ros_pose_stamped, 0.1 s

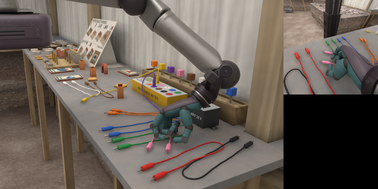R 382 -286 11, -38 -33 -87, -69 72 3, 10, tips 17 29 106, 18 65 107, 6 43 74, -10 40 66, -21 39 60. Base. Camera 28 -824 352, 43 85 -31, 89 -45 1
pose: {position: {x: 0.3823, y: -0.2861, z: 0.0111}, orientation: {x: 0.362, y: -0.896, z: 0.085, w: 0.245}}
gripper: {position: 0.0101}
thumb: {thumb_x: 0.0169, thumb_y: 0.0290, thumb_z: 0.1063}
index: {index_x: 0.0177, index_y: 0.0652, index_z: 0.1075}
middle: {middle_x: 0.0063, middle_y: 0.0431, middle_z: 0.0740}
ring: {ring_x: -0.0097, ring_y: 0.0402, ring_z: 0.0659}
little: {little_x: -0.0213, little_y: 0.0391, little_z: 0.0597}
base: {forward: 0.0000, left: 0.0000, turn_left: 0.000}

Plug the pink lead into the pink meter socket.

pose: {position: {x: 0.3809, y: -0.2881, z: 0.0096}, orientation: {x: 0.375, y: -0.890, z: 0.090, w: 0.242}}
thumb: {thumb_x: 0.0166, thumb_y: 0.0292, thumb_z: 0.1063}
index: {index_x: 0.0176, index_y: 0.0650, index_z: 0.1074}
middle: {middle_x: 0.0061, middle_y: 0.0431, middle_z: 0.0736}
ring: {ring_x: -0.0098, ring_y: 0.0410, ring_z: 0.0657}
little: {little_x: -0.0209, little_y: 0.0392, little_z: 0.0594}
base: {forward: -0.0001, left: 0.0000, turn_left: 0.000}
